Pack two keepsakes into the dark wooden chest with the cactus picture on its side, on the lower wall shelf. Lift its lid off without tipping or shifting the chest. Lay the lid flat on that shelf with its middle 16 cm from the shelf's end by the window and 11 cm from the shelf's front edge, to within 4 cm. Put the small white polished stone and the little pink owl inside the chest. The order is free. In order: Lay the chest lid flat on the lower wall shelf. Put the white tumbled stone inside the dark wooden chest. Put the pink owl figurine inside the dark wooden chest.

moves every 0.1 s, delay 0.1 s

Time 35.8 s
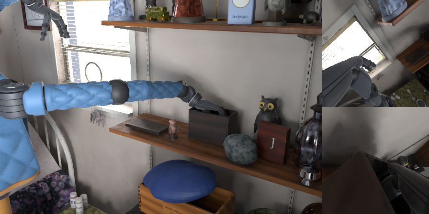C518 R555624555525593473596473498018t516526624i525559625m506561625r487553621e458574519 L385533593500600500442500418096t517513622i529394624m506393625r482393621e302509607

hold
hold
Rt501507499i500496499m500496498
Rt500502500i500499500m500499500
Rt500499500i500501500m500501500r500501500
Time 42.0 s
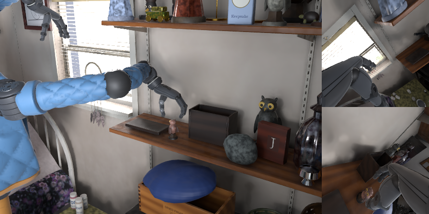C518 R509612564505600499598495482061t517508624i527585625m506586624r484586621e463560492 L384534594500600500442500418096t517513622i529394624m506393625r482393621e302509607

R499523499
R499519500
R499514500
R498510499
R498505499
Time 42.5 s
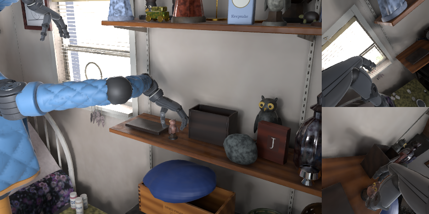C518 R510625564505600499599495485061t517508624i527585625m506586624r484586621e463565491 L385534594500600500442500418096t517513622i529394624m506393625r482393621e302509607

hold
hold
R498498500
Rt500504500i500498500m500497500r500497500
Rt500507500i500495500m500495500r500495500
Rm500495500r500495500
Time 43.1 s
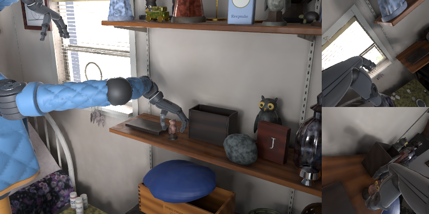C518 R510626563505600500599495485060t517509624i527585625m506586624r484585621e464566491 L385533593500600500442500418096t517513622i529394623m506393625r482393621e302509607

Rt500505500i500495500m500495500r500495500
Rt500504500i500495500m500495500r500495500
Ri500495500m500495500r500495500
Rt500503500i500495500m500495500r500495500
Rt500503500i499495500m500495500r500495500
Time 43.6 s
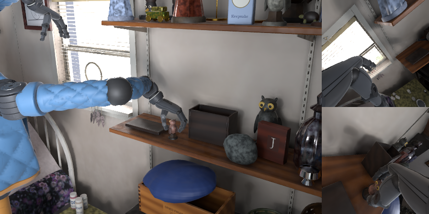C518 R510626563505600500599495485044t517517624i526577625m506577624r485577621e463566491 L385534593500600500442500418096t517513622i529394623m506393625r482393621e302509607

Rt500504500i499495500m500495500r500495500
Rt500504500i499494500m500495500r500495500
Rt500504500i499494500m500495500r500495500
Rt500504500i499494500m500495500r500495500
Rt500501500i499494500m500495500r500495500
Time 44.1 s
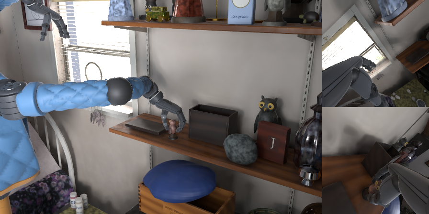C518 R510626564505600500599495485031t517521624i525569625m506569625r485569621e463566491 L385534593500600500442500418096t517513622i529394624m506393625r482393621e302509607

Rt500502500i500498500m500500499r501494500
Rt501508498i500496498m500500499
Rt501514497i500494498m500499499
Rt501514497i499493498m500497500
Ri499492498m500495499r500499500
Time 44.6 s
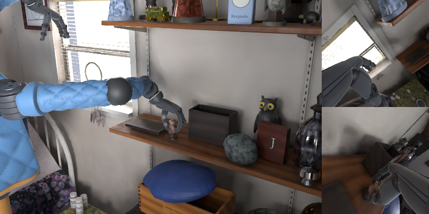C518 R510626564505600500599495485027t517523623i525566625m506568624r486562621e463566491 L385534593500600500442500418096t517513622i529394623m506393625r482393621e302509607

R498497499i499491498
R498493499
R497488499
R497482498
R498477497499500499500e499490500
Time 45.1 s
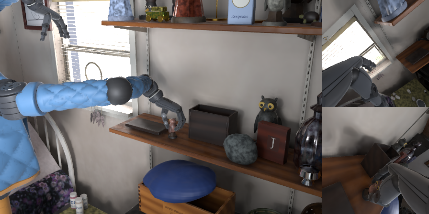C518 R510624563505600499599495485027t516524623i525566625m506568625r486561621e463565491 L385534593500600500442500418096t517513622i529394624m506393625r482393621e302509607

R501472494498500499500e499488500
R504468492498500499500e499490498
R508465489498500499500e498488496
R512462487498500499500e498488497
R518460488498501499500
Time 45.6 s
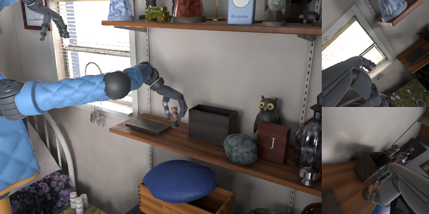C518 R512609560507600497599493485027t516524623i525566625m506568625r486561621e463559488 L385534594500600500442500418096t517513622i529394624m506393625r482393621e302509607

R521462490498501499500
R524468494498500499500
R528473497498500499500
R529481501498500498500
R528488504498500498500
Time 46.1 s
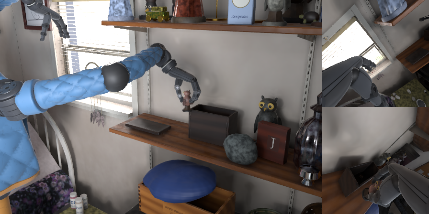C518 R526591555508599493598491484027t516524623i525566625m506568625r486561621e462553492 L385533593500600500442500418096t517513622i529394624m506393625r482393621e302509607

R527494506
R524498507499499498500
R520501507499499498500
R517502507499500498500t503513498
R514502506499500498500
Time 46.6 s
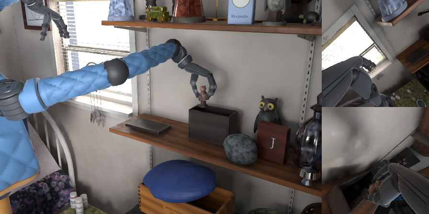C518 R541589558509599490598489485027t516524623i525566625m506568625r486561621e459553508 L385534594500600500442500418096t517513622i529394623m506393625r482393621e302509607

R510501505499500498500
R504500503
R499499500
hold
R497498497500500499500
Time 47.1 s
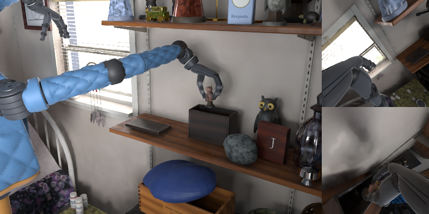C518 R547590561511599489598487485027t518524624i525566625m506568625r486561621e455556521 L385534594500600500442500418096t517513622i529394624m506393625r482393621e302509607

Rt501513497
hold
hold
hold
R496504499500498500500
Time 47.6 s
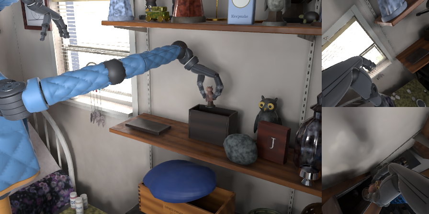C518 R547590561512599489598487485026t517524624i525566625m506568625r486561621e456556520 L385533593500600500442500418096t517513622i529394623m506393625r482393621e302509607

R496512499500497501500
R497519498500498501500
R497523499500499501500
R497526499499500501500
R496527500
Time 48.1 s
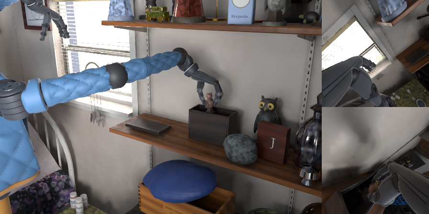C518 R547598561511599489599488488026t517524624i525566625m506568625r486561621e458559516 L385533593500600500442500418096t517513622i529394624m506393625r482393621e302509607

R496526500499500501500
R496526499
R496524500500501501500
R497521499
R497518500
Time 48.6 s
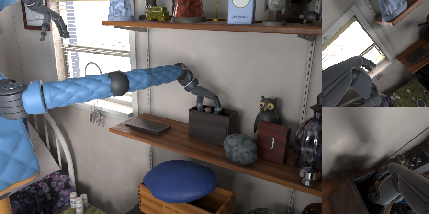C518 R547614561508599487599490488026t517524624i525566625m506568625r486561621e459566517 L385534593500600500442500418096t517513622i529394624m506393625r482393621e302509607

R497515499499500500500
R496511499
R496507499
R497502498t500512497
hold
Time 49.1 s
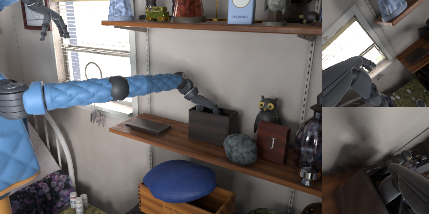C518 R547623561508599486599490488026t517524624i525566625m506568625r486561621e458571518 L385534593500600500442500418096t517513622i529394624m506393625r482393621e302509607

hold
hold
R497498499
Rt501509498i500494498m500497499
Rt501503500i500498500m500499500
Rt500499500i500501500m500501500r500501500
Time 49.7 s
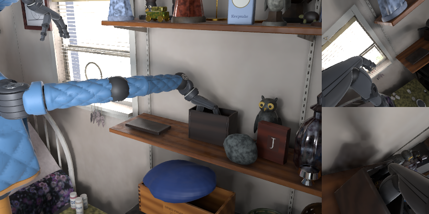C518 R547623561508599486599490488027t516524623i525566625m506568625r486561621e458571519 L385534593500600500442500418096t517513622i529394624m506393625r482393621e302509607

Rt500499500i500501500m500501500r500502500
Rt500499500i500502500m500502500r500503500
Rt500498500i500502500m500503500r500503500
Rt500495500i501507500m500506500r499507500
Ri501508500m500506500r499511500
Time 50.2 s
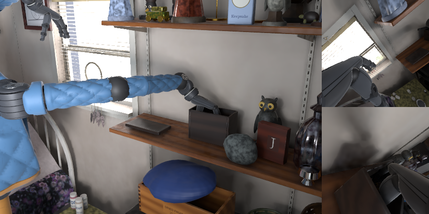C518 R547623561508599486599490488032t516521624i525569625m506570625r486564621e458571519 L385534593500600500442500418096t517513622i529394623m506393625r482393621e302509607

Rt501497500r499511500
hold
Rt501500500
hold
R496497499
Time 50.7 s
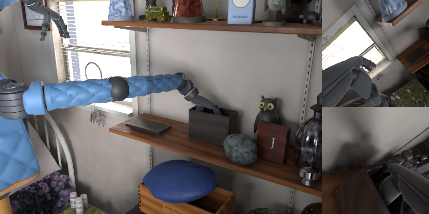C518 R547623561508599486599490488043t517517624i526577625m506576625r485577621e458571519 L385534593500600500442500418096t517513622i529394624m506393625r482393621e302509607

R496490499
R497482499i500499500
R497474498501500499500
R497468499
R497461498501499499500
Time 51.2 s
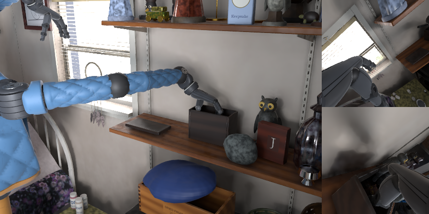C518 R547615561509599487599489488042t517517624i526576625m506576625r485577621e459568517 L385534594500600500442500418096t517513622i529394623m506393625r482393621e302509607

R496455499501499498500
R492453493501499498500
R487455488501499499500
R481468479
R475482474
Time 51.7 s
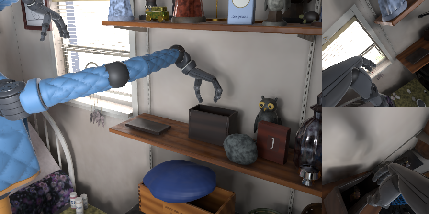C518 R544592558512599489599487489042t517517624i526576625m506576625r485577621e460556509 L385534594500600500442500418096t517513622i529394623m506393625r482393621e302509607

R473490471
R473493472500500500500
R474495474
R476495477
R480495480
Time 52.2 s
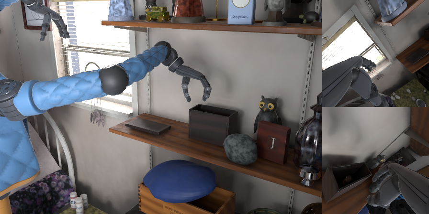C518 R531588543512599490598486489042t517517624i526576625m506576625r485577621e462554483 L385533593500600500442500418096t517513622i529394624m506393625r482393621e302509607

R483497483
R488497488
R494498495
hold
hold
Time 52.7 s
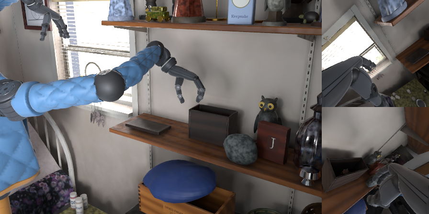C518 R525587536512599489599487489042t517517624i526576625m506576625r485577621e461556474 L385533593500600500442500418096t517513622i529394624m506393625r482393621e302509607

hold
hold
hold
hold
hold
hold
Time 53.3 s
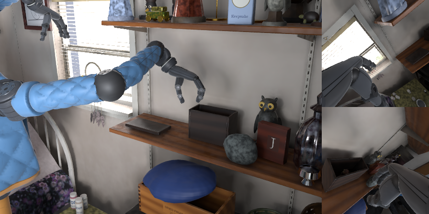C518 R525587536512599489599487489042t517517624i526576625m506576625r485577621e461556474 L385533593500600500442500418096t517513622i529394623m506393625r482393621e302509607

hold
hold
hold
hold
hold
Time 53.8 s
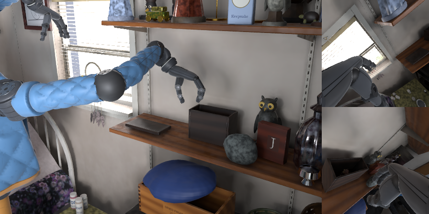C518 R525587537512599489599487489042t517517624i526576625m506576625r485577621e461556474 L385534593500600500442500418096t517513622i529394624m506393625r482393621e302509607

hold
hold
hold
hold
hold
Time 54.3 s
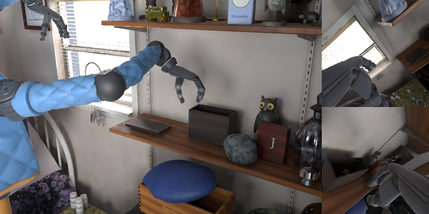C518 R525587537512599489599487489042t517517624i526576625m506576625r485577621e461556474 L385534593500600500442500418096t517513622i529394623m506393625r482393621e302509607

done
